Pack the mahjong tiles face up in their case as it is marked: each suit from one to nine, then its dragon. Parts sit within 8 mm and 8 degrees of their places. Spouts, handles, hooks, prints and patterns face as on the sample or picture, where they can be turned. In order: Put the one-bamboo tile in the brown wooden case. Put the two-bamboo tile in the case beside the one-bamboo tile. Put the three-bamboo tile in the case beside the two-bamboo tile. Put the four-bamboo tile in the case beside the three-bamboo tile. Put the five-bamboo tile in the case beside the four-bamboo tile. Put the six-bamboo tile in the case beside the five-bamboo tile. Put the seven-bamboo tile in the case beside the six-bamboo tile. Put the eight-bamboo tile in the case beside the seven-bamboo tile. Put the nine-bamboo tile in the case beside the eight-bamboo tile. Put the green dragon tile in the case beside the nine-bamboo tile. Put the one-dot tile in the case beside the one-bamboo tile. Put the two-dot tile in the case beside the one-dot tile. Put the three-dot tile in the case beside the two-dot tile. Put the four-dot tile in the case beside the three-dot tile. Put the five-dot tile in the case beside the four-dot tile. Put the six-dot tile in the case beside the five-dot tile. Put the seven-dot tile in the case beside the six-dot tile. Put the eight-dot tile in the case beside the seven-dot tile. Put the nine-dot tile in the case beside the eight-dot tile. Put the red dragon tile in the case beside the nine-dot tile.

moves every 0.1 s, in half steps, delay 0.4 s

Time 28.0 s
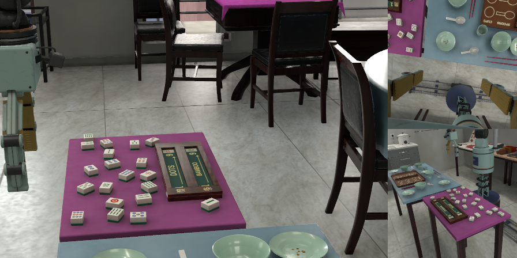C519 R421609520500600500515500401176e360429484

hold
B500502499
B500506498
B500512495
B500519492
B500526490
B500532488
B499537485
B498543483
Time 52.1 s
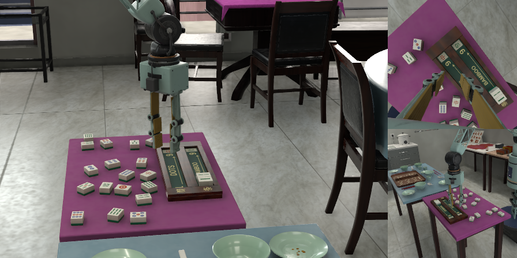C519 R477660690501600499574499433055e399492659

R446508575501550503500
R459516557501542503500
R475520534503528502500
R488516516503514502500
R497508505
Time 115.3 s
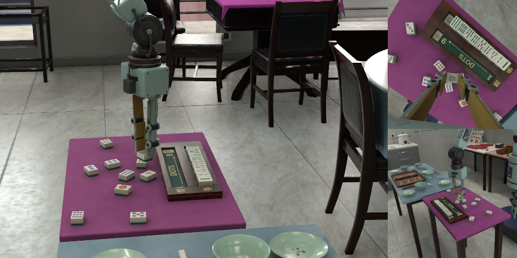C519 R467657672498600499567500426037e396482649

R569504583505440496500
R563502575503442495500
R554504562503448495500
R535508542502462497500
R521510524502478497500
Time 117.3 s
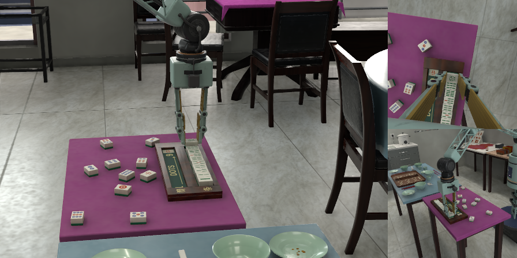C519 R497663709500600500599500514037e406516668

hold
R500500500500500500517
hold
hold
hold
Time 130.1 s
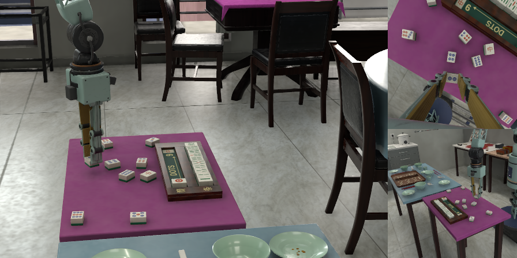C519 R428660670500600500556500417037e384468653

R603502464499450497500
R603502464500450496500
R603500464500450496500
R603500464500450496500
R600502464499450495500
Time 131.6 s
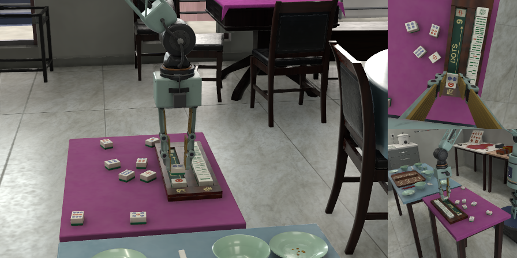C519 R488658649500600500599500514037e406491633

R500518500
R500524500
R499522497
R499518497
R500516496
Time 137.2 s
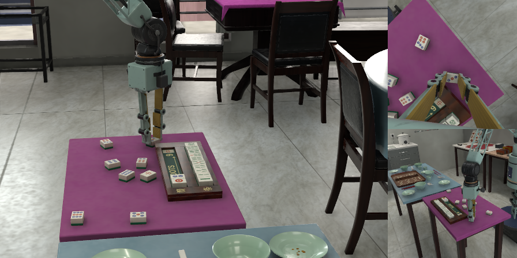C519 R466669728500600500565500576037e393503683

hold
R500488500
R501476498
R500460496499502502500
R503454488499506502500
R511456467499512502500
R518468443500518500500
R524484421502524501500
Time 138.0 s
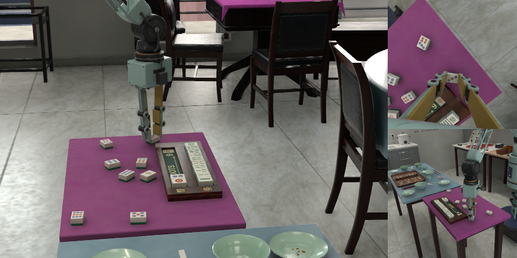C519 R466666728501600500566499576037e392502683

R527494409501526503500
R530500399499526502500
R530500399497526501500
R530500399498526499500
R530500399498526499500
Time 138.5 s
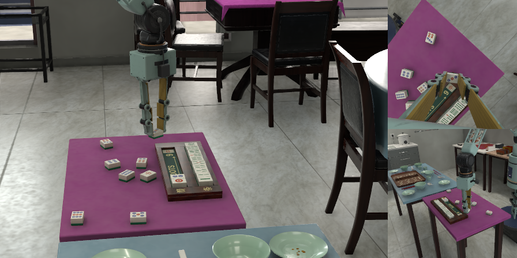C519 R470657714500600500577499564037e392494675

R530498399497526501500
R528500398497526501500
R528500398497526501500
R529500401498526499500
R526500413498524499500
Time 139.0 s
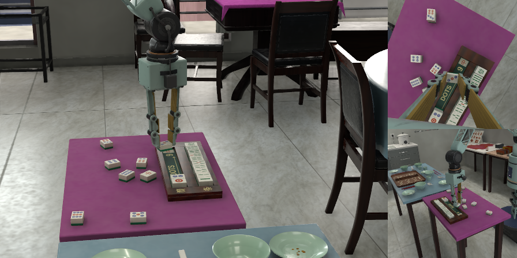C519 R478657687500600501590500544037e398491658

R521502426498522499500
R515506448496518500500
R509508473496510500500
R503508490497504498500
R499504497
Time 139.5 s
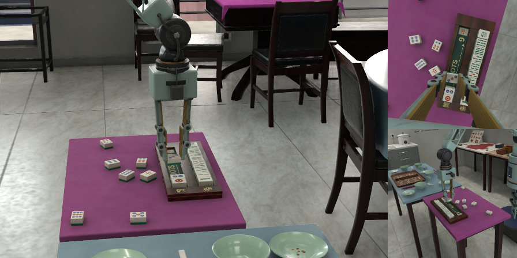C519 R485657662499600501598500521037e403490641

R499502502
hold
hold
hold
R500508500
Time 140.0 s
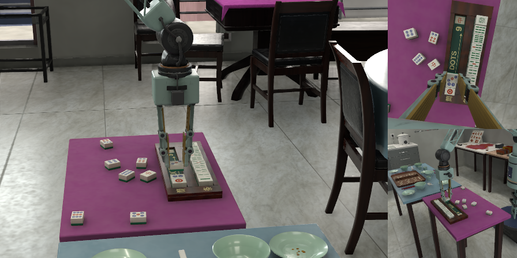C519 R487659656500600500599500514037e405491637

R500516500
R500524500
R499522497
R500518496
R500514496
R501510498
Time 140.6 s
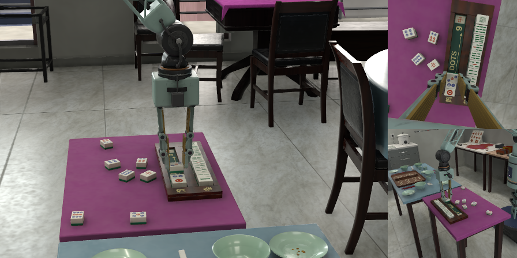C519 R487661656500600500599500514037e406493638

R500508500
hold
hold
R500502500502500501517
hold
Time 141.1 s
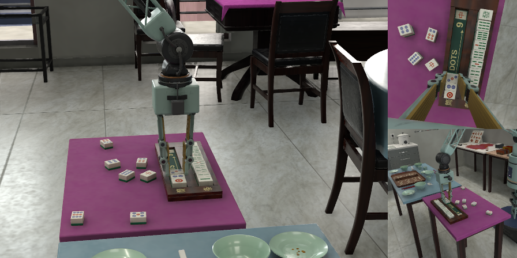C519 R487666655500600500599500514037e407496638

R500502500500500500500
hold
hold
hold
R500498500
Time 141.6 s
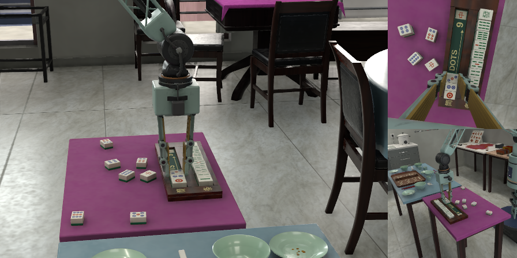C519 R487666655500600500599500514041e408496637

R500492500
R499484502
R493476503500498500500
R483472509500496500500
R465478519500490500500
R447486531500486500500
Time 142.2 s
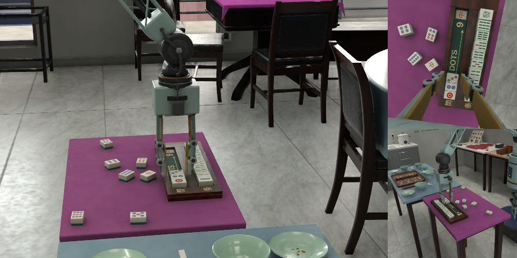C519 R487665656500600500599500515055e407496637

R430496540499482502500
R421496546499482502500
R417500549499482502500
R416500547501482503500
R415500545501482503500
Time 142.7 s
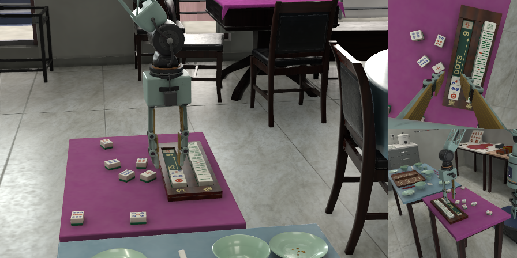C519 R480660659501600500598499521055e402488640

R417500546501482503500
R418502547500482504500
R425506544500482504500
R440512534500484504500
R456518523501488503500
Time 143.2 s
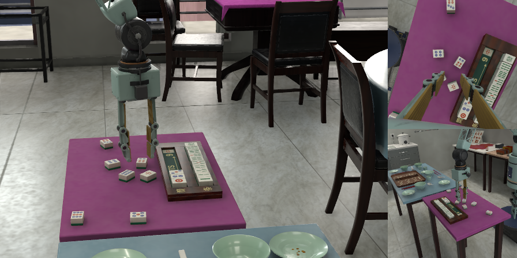C519 R458660672502600500593498537055e393478650

R478520513
R491514504
R499506502501500503500
hold
R500498500
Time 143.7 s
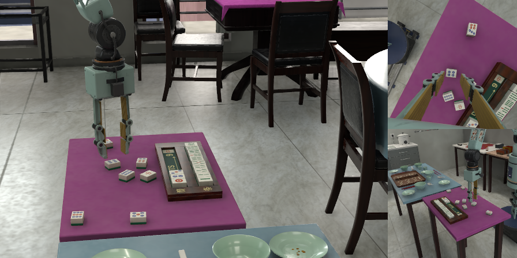C519 R440662682502600499586499551055e386474659

hold
hold
hold
R500510500
R500522500
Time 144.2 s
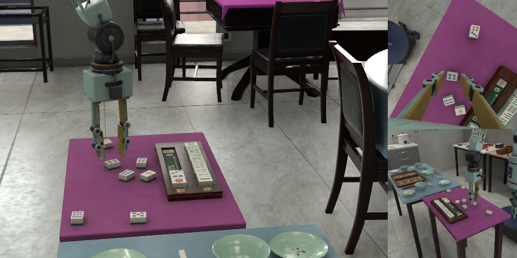C519 R439664683500600500586500552055e387476660

R500526500
R500522500500500500460
R500512500500500500460
R500506500500500500460
R500500500500500500460
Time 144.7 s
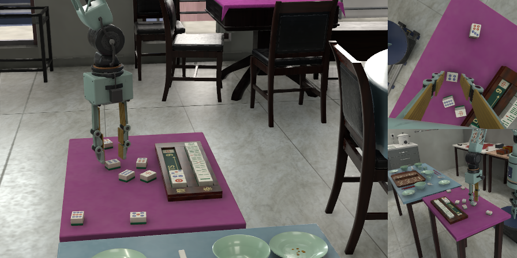C519 R439667683500600500586500551055e388477660

R500500500501500498490
R500500500500500500490
R500500500500500500490
hold
hold
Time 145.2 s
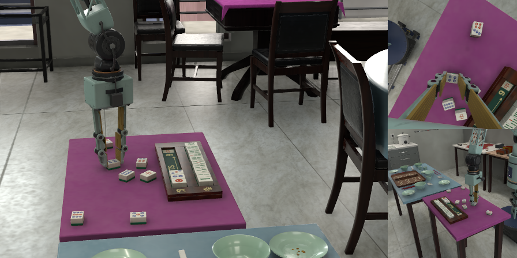C519 R439669683500600500586500551037e390480661

hold
hold
R500488500
R501474498
R504460498
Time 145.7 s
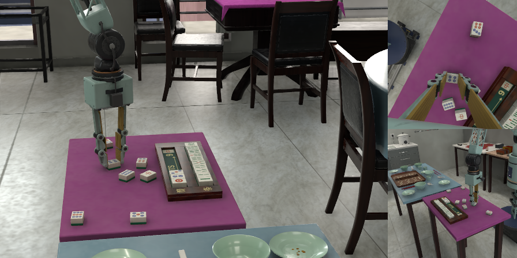C519 R439669683500600500586500551037e390480661

R510454494500504500500
R531458488499510502500
R552468480501514503500
R573488471501518503500
R586496465500520500500
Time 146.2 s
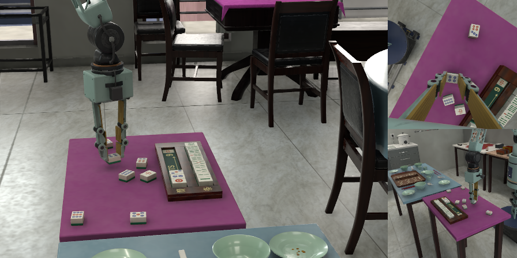C519 R440663682501600500586499551037e387476659

R595502461499520497500
R596502460500520496500
R595502461500522496500
R593500462499520495500
R583502466499520495500
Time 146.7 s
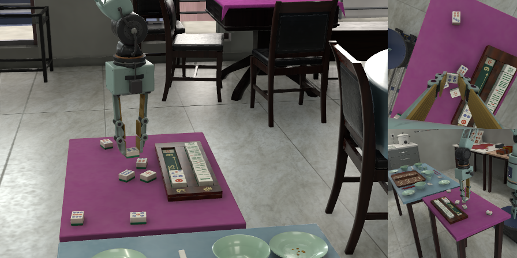C519 R457657675498600500593502538037e391477652

R571502470499518495500
R548506482500514496500
R527508490499508497500
R509508496
R503506499
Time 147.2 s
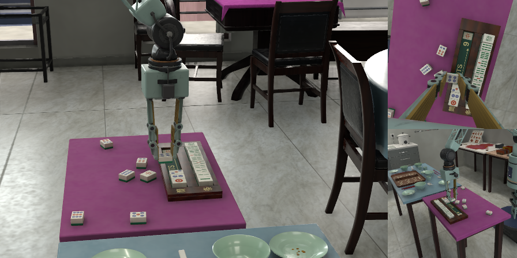C519 R481657665498600500598502519037e401488644

hold
hold
hold
R500508500
R500516500
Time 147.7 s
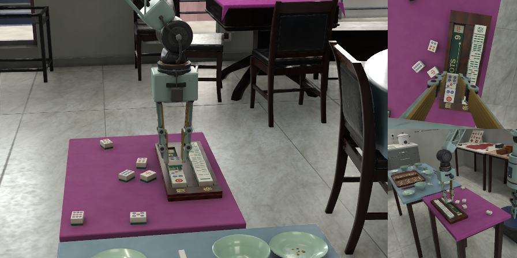C519 R486659664500600500599500514037e404492642

R500522500
R501522498
R501520498
R500516496
R499510497
R501506498
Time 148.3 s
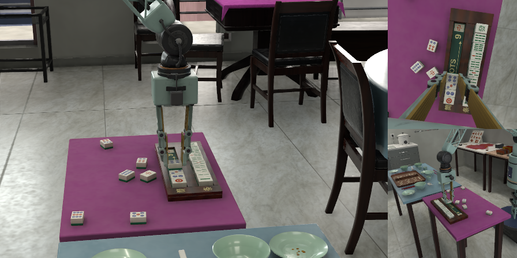C519 R486662664499600500599501514037e405494642

hold
R500500500
hold
hold
R500500500500500500517
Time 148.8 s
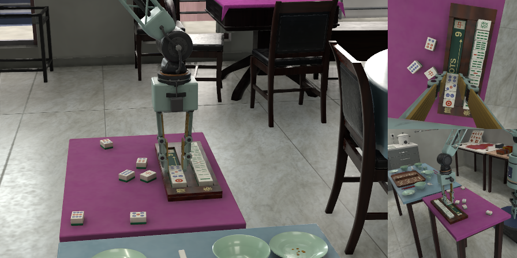C519 R486666663500600500599500514037e407497642

hold
hold
hold
hold
hold
R500496500
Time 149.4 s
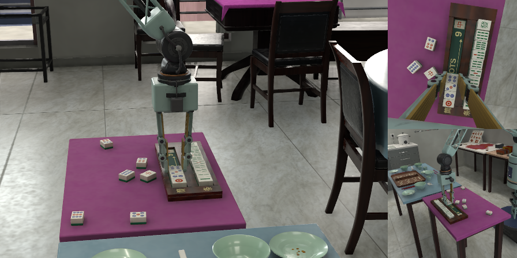C519 R486666663500600500599500514039e407497642

R500488500
R498480496
R494474490500502500500
R491476472
R484482449500502500500
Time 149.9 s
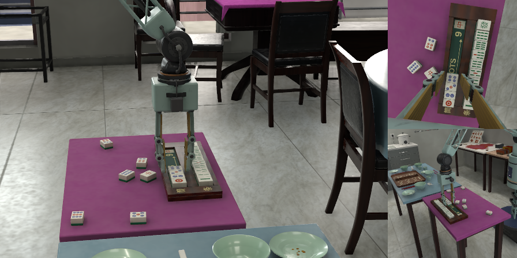C519 R486665663500600500599500514055e407496642

R478492428
R471498415500502500500
R469500407
R469498404499502502500
R469500404499504502500
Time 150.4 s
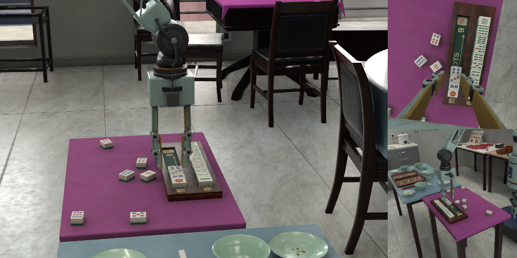C519 R483660655500600500599500513055e404490638

R469500407
R468500406498502503500
R470500405498502503500
R469500407
R470502410497502501500
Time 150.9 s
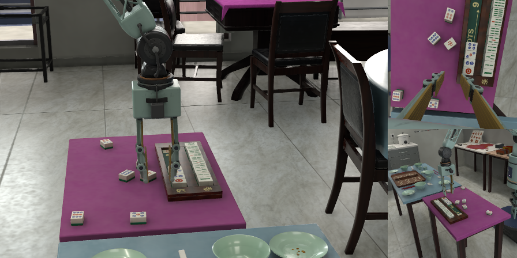C519 R475660630501600501599499511055e402483623

R474510422497504501500
R479518441
R489520463
R496514484
R498508496
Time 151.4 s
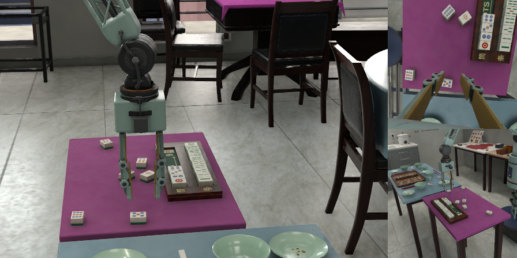C519 R467660605501600501600499509055e400478606

hold
hold
hold
R500510500
R500520500
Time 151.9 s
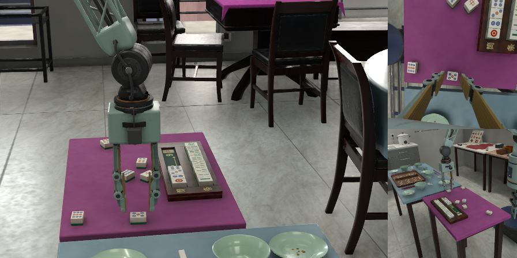C519 R465664599500600500600500508055e401480600

R500526500
R500520500500500500460
R500514500500500500460
R500506500500500500460
R500500500500500500460
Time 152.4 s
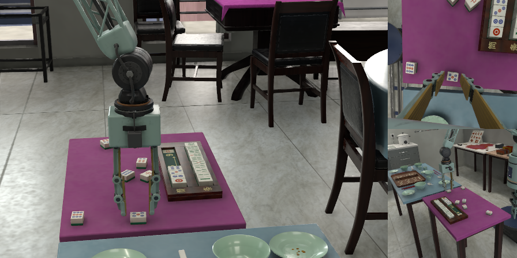C519 R465667598500600500600500508055e402481601

R502500501500500500460
hold
R500500500
hold
hold
